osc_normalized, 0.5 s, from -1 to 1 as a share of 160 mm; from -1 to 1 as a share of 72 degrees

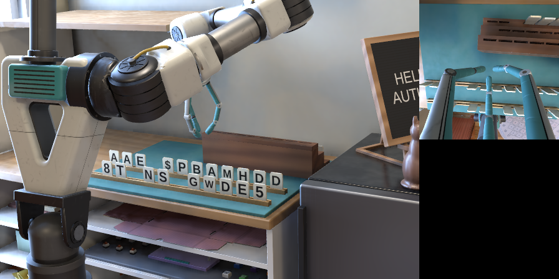R 598 -38 126, 22 4 -97, -51 -85 -16, 21, tips 0 -17 200, 14 9 200, -15 8 199. Base. Camera -1032 -938 615, 85 46 -27, 46 -89 -5

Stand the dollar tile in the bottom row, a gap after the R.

[-0.354, 0.307, -0.202, 0.183, -0.020, -0.582, 0.76, 0.000, 0.000, 0.000, 0.000, 0.000, 0.000, 0.000, 0.000, 0.000, 0.000, 0.000, 0.000]
